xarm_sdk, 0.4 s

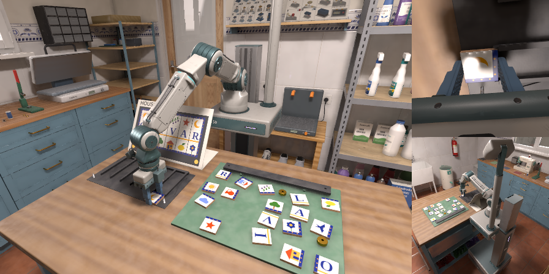R 698 -41 16, 1 0 -100, -100 -2 -1, 49. Base. Camera 1148 423 531, -79 -44 -43, -47 88 -3
arm.set_servo_cartesian([698.1, -41.0, 16.1, -179.5, 0.0, -89.1])
arm.set_gripper_position(377)
base.move(0.0, 0.0, 0.0)

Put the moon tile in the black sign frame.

arm.set_servo_cartesian([687.0, -41.1, 16.3, -179.6, 0.0, -89.1])
arm.set_gripper_position(300)
base.move(0.2, 0.0, 0.0)
